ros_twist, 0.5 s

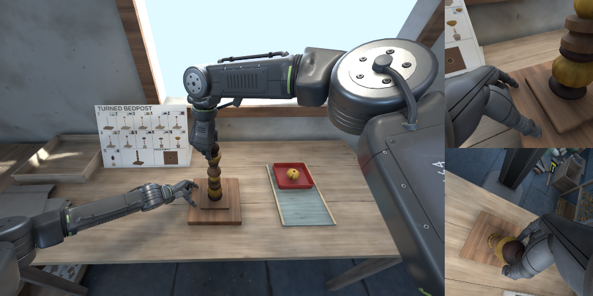R 521 29 1086, 47 -15 -87, -83 26 -49, 31, tips 12 9 105, 12 69 105, 6 36 62, -8 33 55, -18 33 50. L 529 110 824, -1 -58 -82, -100 2 0, 51, tips 15 4 105, 13 -82 106, 5 -36 61, -8 -34 54, -18 -33 49. Base. Head 0 42. Camera 137 1 1435, 74 0 -67, 0 -100 0

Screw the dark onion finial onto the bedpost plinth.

right_twist: {linear: {x: 0.001, y: -0.005, z: 0.000}, angular: {x: 0.01, y: -0.01, z: 1.32}}
right_gripper: {position: 0.031}
right_thumb: {thumb_x: 0.000, thumb_y: 0.000, thumb_z: 0.000}
right_index: {index_x: 0.000, index_y: 0.000, index_z: 0.000}
right_middle: {middle_x: 0.000, middle_y: 0.000, middle_z: 0.000}
right_ring: {ring_x: 0.000, ring_y: 0.000, ring_z: 0.000}
right_little: {little_x: 0.000, little_y: 0.000, little_z: 0.000}
left_twist: {linear: {x: 0.000, y: 0.000, z: 0.000}, angular: {x: 0.00, y: 0.00, z: 0.00}}
left_gripper: {position: 0.050}
left_thumb: {thumb_x: 0.000, thumb_y: 0.000, thumb_z: 0.000}
left_index: {index_x: 0.000, index_y: 0.000, index_z: 0.000}
left_middle: {middle_x: 0.000, middle_y: 0.000, middle_z: 0.000}
left_ring: {ring_x: 0.000, ring_y: 0.000, ring_z: 0.000}
left_little: {little_x: 0.000, little_y: 0.000, little_z: 0.000}
cmd_vel: {linear: {x: 0.000, y: 0.000}, angular: {z: 0.000}}
head: {pan: 0.00, tilt: 0.00}
